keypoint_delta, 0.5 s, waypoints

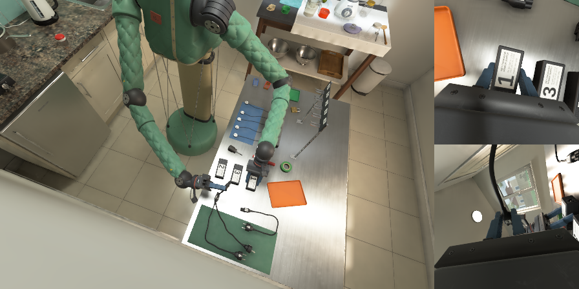R 81 887 242, 92 -29 -27, 32 94 11, 20. L 248 1022 317, -15 87 -48, -96 -1 29, 50. Camera 1041, 5 88 46, 100 -6 0

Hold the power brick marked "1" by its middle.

R500500500506519502493481498 L512416466431469570399522578
